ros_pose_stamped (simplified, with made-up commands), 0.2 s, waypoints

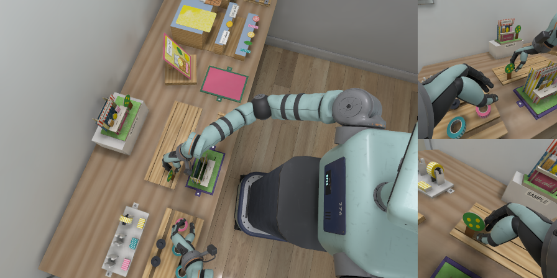R 577 -40 885, -4 40 -91, 98 -15 -11, 15, tips 13 25 105, 18 53 105, 3 53 105. L 478 144 964, -10 -64 -77, -99 15 0, 15, tips 13 -26 105, 18 -53 106, 3 -53 106. Base. Camera 415 85 1809, 4 -28 -96, -99 -15 0
right_pose: {position: {x: 0.5765, y: -0.0404, z: 0.8848}, orientation: {x: -0.750, y: -0.628, z: -0.116, w: 0.173}}
right_gripper: {position: 0.0152}
right_thumb: {thumb_x: 0.0129, thumb_y: 0.0252, thumb_z: 0.1046}
right_index: {index_x: 0.0178, index_y: 0.0530, index_z: 0.1051}
right_middle: {middle_x: 0.0032, middle_y: 0.0532, middle_z: 0.1050}
left_pose: {position: {x: 0.4779, y: 0.1437, z: 0.9636}, orientation: {x: 0.612, y: -0.713, z: 0.222, w: 0.261}}
left_gripper: {position: 0.0148}
left_thumb: {thumb_x: 0.0127, thumb_y: -0.0258, thumb_z: 0.1046}
left_index: {index_x: 0.0180, index_y: -0.0532, index_z: 0.1057}
left_middle: {middle_x: 0.0031, middle_y: -0.0532, middle_z: 0.1055}
base: {forward: 0.0000, left: 0.0000, turn_left: 0.000}

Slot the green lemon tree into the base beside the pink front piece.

right_pose: {position: {x: 0.5780, y: -0.0223, z: 0.8721}, orientation: {x: -0.750, y: -0.628, z: -0.117, w: 0.172}}
right_gripper: {position: 0.0155}
right_thumb: {thumb_x: 0.0129, thumb_y: 0.0246, thumb_z: 0.1044}
right_index: {index_x: 0.0178, index_y: 0.0536, index_z: 0.1049}
right_middle: {middle_x: 0.0032, middle_y: 0.0533, middle_z: 0.1050}
left_pose: {position: {x: 0.4780, y: 0.1438, z: 0.9635}, orientation: {x: 0.611, y: -0.713, z: 0.222, w: 0.261}}
left_gripper: {position: 0.0144}
left_thumb: {thumb_x: 0.0127, thumb_y: -0.0256, thumb_z: 0.1047}
left_index: {index_x: 0.0180, index_y: -0.0529, index_z: 0.1057}
left_middle: {middle_x: 0.0032, middle_y: -0.0536, middle_z: 0.1051}
base: {forward: -0.0001, left: -0.0001, turn_left: 0.000}
